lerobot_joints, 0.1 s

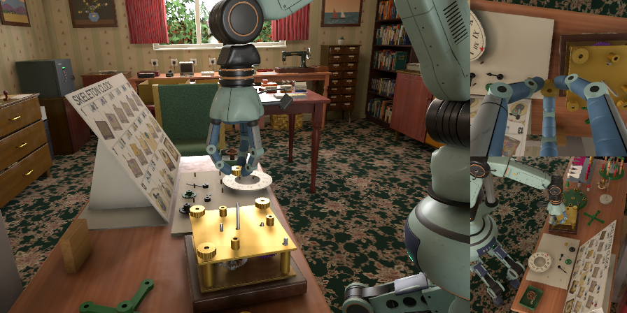R joints -36 14 95 -7 62 -52, 388 273 138, 0 1 -100, -1 100 1, 19, tips 0 -16 146, 15 8 146, -16 10 145. Torso joints 143. Base. Camera 200 816 360, 32 -89 -33, -94 -33 -2
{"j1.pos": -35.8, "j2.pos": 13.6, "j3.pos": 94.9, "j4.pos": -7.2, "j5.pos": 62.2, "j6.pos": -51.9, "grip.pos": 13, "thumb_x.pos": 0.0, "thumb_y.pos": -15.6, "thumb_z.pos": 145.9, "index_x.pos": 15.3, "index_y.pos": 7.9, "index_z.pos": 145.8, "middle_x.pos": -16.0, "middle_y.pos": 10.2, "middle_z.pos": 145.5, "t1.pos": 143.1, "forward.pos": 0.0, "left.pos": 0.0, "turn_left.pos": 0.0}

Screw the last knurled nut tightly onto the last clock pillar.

{"j1.pos": -39.9, "j2.pos": 13.0, "j3.pos": 94.7, "j4.pos": -7.8, "j5.pos": 63.7, "j6.pos": -75.0, "grip.pos": 3, "thumb_x.pos": 0.0, "thumb_y.pos": -3.9, "thumb_z.pos": 140.2, "index_x.pos": -0.6, "index_y.pos": 0.0, "index_z.pos": 137.8, "middle_x.pos": -2.2, "middle_y.pos": 1.4, "middle_z.pos": 137.8, "t1.pos": 143.1, "forward.pos": 0.0, "left.pos": 0.0, "turn_left.pos": 0.0}
